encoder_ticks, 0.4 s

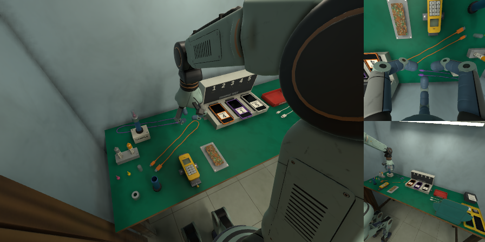R joints 0 4 104 0 63 -58, 410 4 200, -1 0 -100, 53 85 0, 30, tips 0 -23 133, 20 11 133, -20 12 133. Torso joints 183. Base. Camera 51 180 630, 62 -26 -74, -39 -92 0
2044,2088,3231,2050,2759,1390,30,0,-23,133,20,11,133,-20,12,133,183,0,0,2048

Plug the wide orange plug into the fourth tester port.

2044,2075,3229,2050,2764,1389,30,0,-23,133,20,11,133,-21,12,132,140,0,0,2048
